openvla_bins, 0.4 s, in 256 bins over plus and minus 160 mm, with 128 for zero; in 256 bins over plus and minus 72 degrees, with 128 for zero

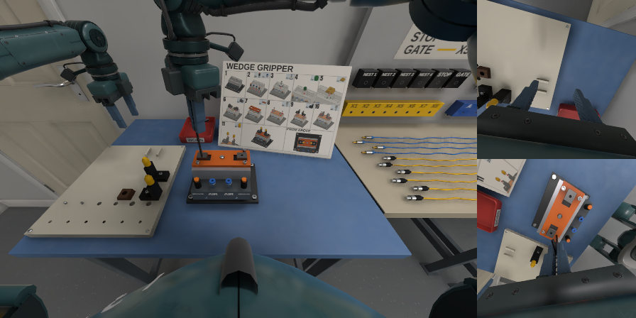R -87 -72 345, -4 75 66, 65 53 -55, 4. L -359 -134 518, 0 72 69, 0 -69 72, 69. Base. Head 0 43. Camera 1244, 0 -73 -68

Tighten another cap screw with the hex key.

147 118 132 128 63 67 0 128 128 128 128 128 128 159 128 128 128 128 128
